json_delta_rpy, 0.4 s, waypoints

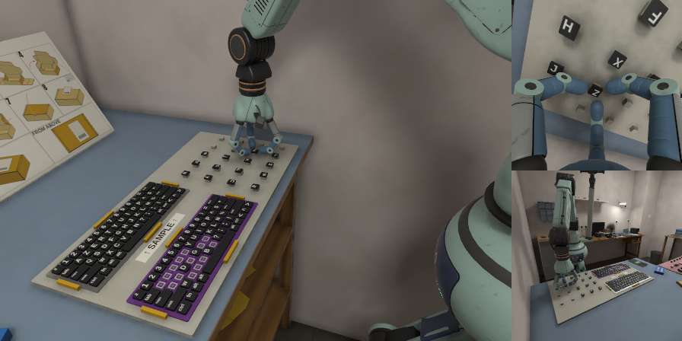R 461 -210 16, 0 0 -100, 100 0 0, 26, tips 0 -21 132, 18 11 132, -18 11 133. Base. Camera 180 513 435, 31 -80 -52, -94 -35 -2

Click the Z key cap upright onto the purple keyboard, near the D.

{"arm": {"position": {"x": 0.5, "y": -0.9, "z": 0.0}, "grip": 0.10, "thumb": {"thumb_x": 0.0, "thumb_y": 6.3, "thumb_z": 0.0}, "index": {"index_x": -5.5, "index_y": -3.8, "index_z": 0.1}, "middle": {"middle_x": 6.1, "middle_y": -3.7, "middle_z": 0.1}}}
